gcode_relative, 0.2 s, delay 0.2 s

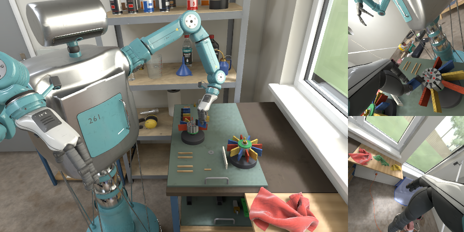R 390 -267 1218, 0 0 -100, 100 0 0, 96, tips 15 -12 123, 21 106 124, 4 106 125. L 319 406 935, 0 -5 -100, -9 99 -5, 0, tips 15 -40 125, 16 -56 126, 7 -45 63. Base. Camera 770 -412 1541, -52 68 -52, 81 58 -6

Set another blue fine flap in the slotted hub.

T2 G91 G1 X0.1 Y1.3 Z-0.7
